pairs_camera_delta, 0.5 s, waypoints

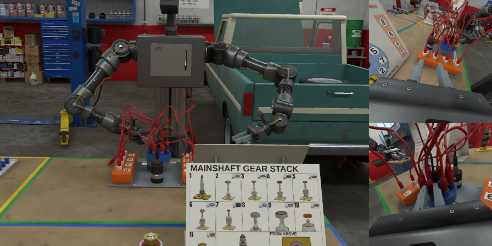R -149 90 1819, 71 32 -62, -69 17 -70, 15. L 231 75 1696, -93 34 -10, -20 -26 95, 34. Base. Camera 697, 2 -96 -26

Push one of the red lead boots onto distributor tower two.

R: position x=+0 y=-2 z=-1 rotation rx=+0.3 ry=-0.3 rz=+0.6 grip=-15 | L: position x=+0 y=+1 z=-1 rotation rx=+0.1 ry=+0.0 rz=+0.0 | base forward=+0 left=+0 turn_left=+0.0
